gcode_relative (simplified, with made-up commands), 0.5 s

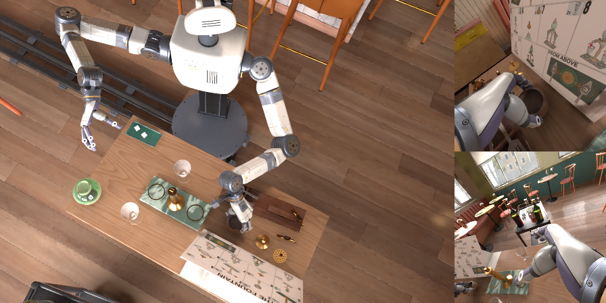R 516 -268 1081, 43 73 -53, 87 -50 0, 96, tips 15 -12 123, 21 106 124, 4 106 125, -13 107 122, -28 104 102. L 656 259 795, 22 -14 -97, -52 -85 0, 68, tips 15 -5 125, 24 -87 125, 6 -90 126, -10 -40 66, -22 -39 60. Base. Camera 987 220 2407, -36 -4 -93, -21 98 5

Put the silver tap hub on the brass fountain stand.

T2 G91 G1 X0.1 Y0.2 Z12.5 A0.0 B0.0 C0.0 S48.2
T2 M100 (thumb) 2.8 -34.8 -7.1
T2 M100 (index) -1.8 18.1 -2.9
T2 M100 (middle) -0.2 17.2 -3.4
T2 M100 (ring) 0.1 0.1 -5.5
T2 M100 (little) 1.3 -0.8 -4.9
